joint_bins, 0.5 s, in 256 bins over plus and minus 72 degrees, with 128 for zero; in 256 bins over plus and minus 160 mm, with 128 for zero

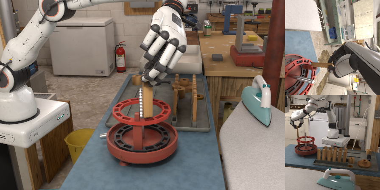R joints -7 37 52 -93 120 3, 681 -116 286, -48 -37 -80, 59 -81 2, 7, tips 22 51 176, 34 79 179, 9 80 178, -14 61 80, -31 59 72. Torso joints 510. Base. Camera 941 -816 538, -34 86 -38, 93 36 -2

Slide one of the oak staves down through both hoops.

127 127 133 130 123 135 0 128 128 128 128 128 128 128 128 128 128 128 128 128 128 128 128 128 128 128
